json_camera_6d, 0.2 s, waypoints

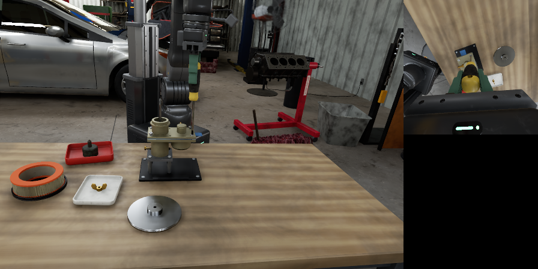R -20 -150 728, -6 92 39, -11 38 -92, 32. Base. Camera 439, 7 -92 -39
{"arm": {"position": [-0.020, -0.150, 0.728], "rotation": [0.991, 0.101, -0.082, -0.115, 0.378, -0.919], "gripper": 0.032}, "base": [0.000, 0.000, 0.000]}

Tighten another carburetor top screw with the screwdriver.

{"arm": {"position": [-0.019, -0.148, 0.731], "rotation": [0.822, 0.266, -0.504, -0.567, 0.293, -0.770], "gripper": 0.022}, "base": [0.000, 0.000, 0.000]}
